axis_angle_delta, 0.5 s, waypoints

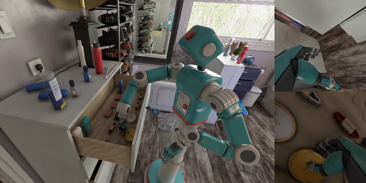R 376 -79 27, -36 54 -76, 54 -54 -64, 26, tips 10 13 82, 14 49 83, 3 49 83, -8 49 80, -19 51 72. L 229 146 61, 0 0 -100, -100 0 0, 63, tips 10 8 81, 14 -69 82, 3 -70 83, -8 -70 80, -19 -69 68. Camera 528 393 649, -34 -76 -55, -92 38 5

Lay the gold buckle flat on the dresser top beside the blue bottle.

right position: -0.3 0.2 -0.1; rotation: -0.26 0.81 -0.53 0.1; gripper: 2.4; thumb: 0.0 0.0 0.0; middle: 0.0 -0.4 -0.1; ring: -0.1 -0.2 0.0; little: 0.0 0.0 0.0
left position: 0.0 -0.1 0.0
